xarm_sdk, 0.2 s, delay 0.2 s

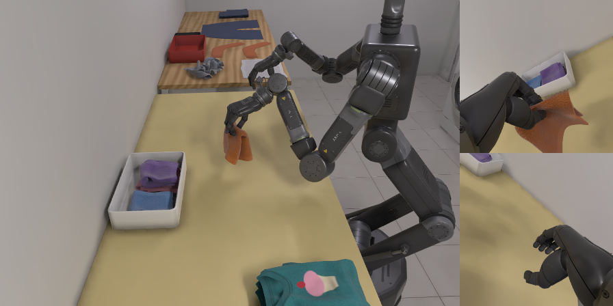R 474 -158 182, 8 3 -100, 92 38 9, 50, tips 15 14 124, 21 79 125, 4 79 125, -12 80 121, -28 82 109. L 467 251 181, 26 20 -95, -74 -59 -33, 4, tips 16 -30 124, 22 -49 125, 4 -48 126, -13 -47 122, -28 -83 110. Base. Camera 55 1353 823, 30 -79 -53, -94 -34 -3
right.set_servo_cartesian([474.3, -158.2, 182.4, 175.1, -0.1, 112.2])
right.set_gripper_position(443)
right.move_thumb(15.2, 14.4, 124.3)
right.move_index(20.7, 79.2, 125.3)
right.move_middle(4.0, 79.5, 125.3)
right.move_ring(-12.4, 79.8, 121.1)
right.move_little(-27.8, 81.9, 109.4)
left.set_servo_cartesian([466.9, 251.2, 181.2, -161.0, -0.4, -51.8])
left.set_gripper_position(37)
left.move_thumb(16.2, -29.5, 124.5)
left.move_index(21.7, -49.3, 125.4)
left.move_middle(3.5, -48.2, 125.9)
left.move_ring(-12.9, -47.2, 121.6)
left.move_little(-27.8, -83.4, 109.6)
base.move(0.0, 0.0, 0.0)

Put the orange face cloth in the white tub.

right.set_servo_cartesian([474.3, -158.2, 182.2, 175.1, -0.1, 112.2])
right.move_index(20.7, 79.3, 125.2)
right.move_middle(4.0, 79.5, 125.2)
right.move_ring(-12.3, 80.0, 121.2)
right.move_little(-27.8, 82.1, 109.4)
left.set_servo_cartesian([464.7, 321.3, 183.8, -160.6, -1.2, -57.8])
left.set_gripper_position(0)
left.move_thumb(19.6, -68.2, 106.4)
left.move_index(17.9, -26.6, 113.8)
left.move_middle(5.4, -36.7, 119.4)
left.move_ring(-12.6, -47.2, 122.1)
base.move(0.1, -0.2, 0.0)
